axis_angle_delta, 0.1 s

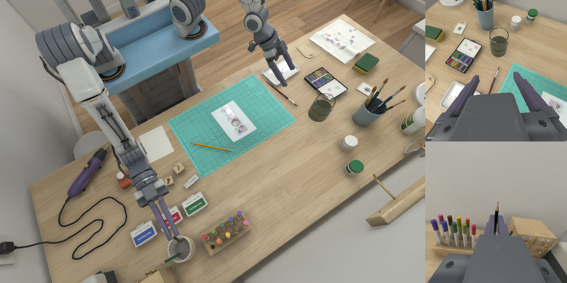R 941 -240 223, 99 -2 -16, -1 -100 7, 7. L 664 381 147, 54 30 -79, 53 -85 4, 80. Camera 1048 -126 839, -40 16 -90, 52 85 -8

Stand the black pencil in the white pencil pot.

right position: 0.0 -0.1 -4.6; rotation: -0.49 -0.84 -0.24 0.1; gripper: 0.0
left position: 0.0 0.0 0.0
